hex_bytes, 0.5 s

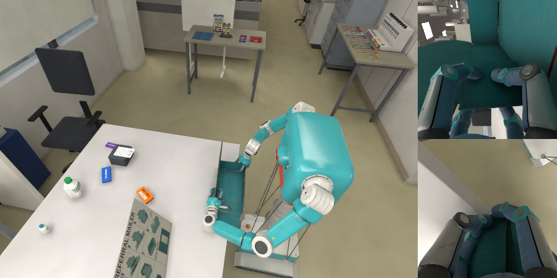R 230 1195 926, -25 97 0, -12 -3 -99, 8, tips 0 -1 119, 17 0 123, 0 21 127, -16 0 123. L 69 1166 738, 17 8 98, 67 72 -18, 10, tips 0 16 117, 18 0 120, 0 -8 117, -7 0 117. Base. Camera 2097, 2 71 70, 100 -2 0

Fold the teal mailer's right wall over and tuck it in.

800800800800800800FFF8008008008008008008008008008008008007D079A7DA8247CC7B87078009DE8B0ABC80092780053D92D53880093C800800800
